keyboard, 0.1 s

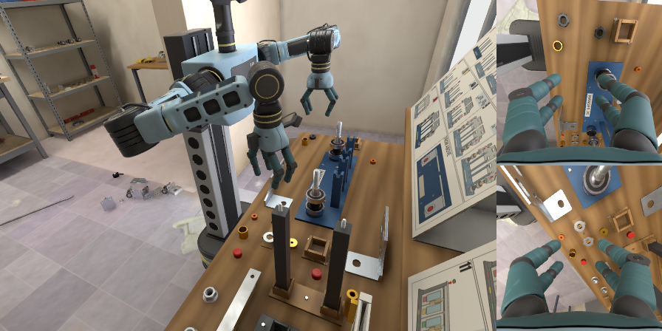R 22 365 511, 2 100 0, 56 -1 -83, 51, tips 18 -34 131, 19 33 131, -19 33 131, -19 -33 131. L 215 366 879, 1 100 -1, 91 -1 -41, 51, tips 19 34 131, 19 -33 131, -19 -34 131, -19 34 131. Base. Camera 543, -5 55 83, 100 10 0

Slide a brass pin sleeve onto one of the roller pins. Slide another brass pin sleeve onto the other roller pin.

R> a21 f17 s6 e6 L> a9 f19 w12 e6
